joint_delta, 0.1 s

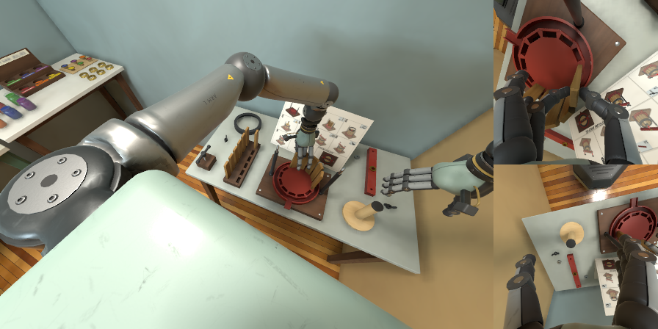R joints 131 44 -132 112 -69 22 62, 497 -275 370, -1 0 -100, 0 100 0, 126, tips 0 -75 145, 23 74 147, 0 74 147, -23 74 147. L joints 90 5 -119 55 -66 22 1, 624 66 174, -8 -6 -100, 79 61 -10, 10, tips 0 14 144, 23 -79 145, 0 -14 147, -23 -78 145. Torso joints 846. Base. Camera 115 35 798, 45 28 -85, 52 -85 0

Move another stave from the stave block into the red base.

R500500500501500500500500i500500500m500500500r500500500 L504501500503498502497506t500505499i500495497m500496500r500494497 B500500500
